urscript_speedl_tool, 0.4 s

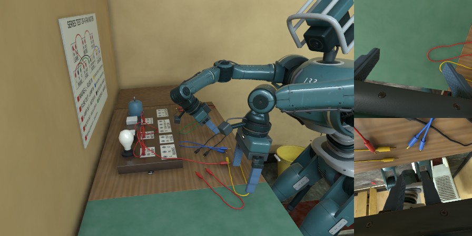R 128 475 1013, 63 77 10, -16 0 99, 28. L 153 421 613, -19 98 -1, -8 -1 100, 110. Base. Camera 595, -2 38 92, 100 5 0

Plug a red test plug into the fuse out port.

speedl(in_tool([0.000, 0.000, 0.000, 0.00, 0.00, 0.00]), a=5) # right
rq_move(190) # right
speedl(in_tool([0.000, 0.000, 0.000, 0.01, 0.00, 0.00]), a=5) # left
rq_move(0) # left
set_base([0.037, 0.132, 0.036])
